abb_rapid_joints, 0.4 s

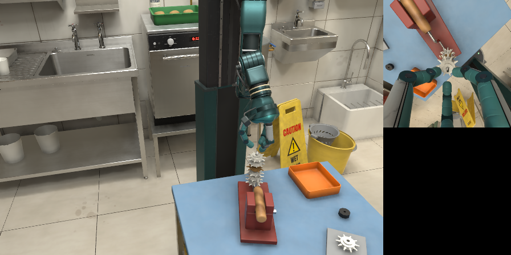R joints 32 5 130 19 -98 158, 383 -146 1054, 0 0 -100, -100 1 0, 25, tips 0 -21 152, 17 10 151, -18 10 151. Torso joints 830. Base. Camera 1061 -639 1591, -80 33 -50, 39 92 -2
MoveAbsJ [31.8,4.6,129.8,19.5,-98.3,158.1], vmax, fine, tool0;
g_MoveTo 24.6;
Set_thumb [0.0,-21.4,151.7];
Set_index [17.3,10.0,151.2];
Set_middle [-17.7,10.2,151.0];
Set_torso [829.5];
Set_base [0.0,0.0,0.0];

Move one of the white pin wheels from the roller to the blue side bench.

MoveAbsJ [31.9,2.9,128.1,18.9,-95.0,157.6], vmax, fine, tool0;
g_MoveTo 28.0;
Set_thumb [0.0,-22.4,151.7];
Set_index [19.2,11.0,152.2];
Set_middle [-19.7,11.2,152.0];
